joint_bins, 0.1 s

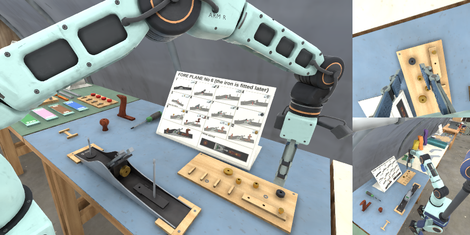R joints 29 56 -13 56 12 69 -131, 564 -377 82, 1 0 -100, -100 0 -1, 49. Torso joints 310. Base. Camera 43 -379 423, 74 53 -41, 59 -80 4

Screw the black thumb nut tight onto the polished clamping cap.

129 131 129 128 128 125 127 65 128 128 128 128
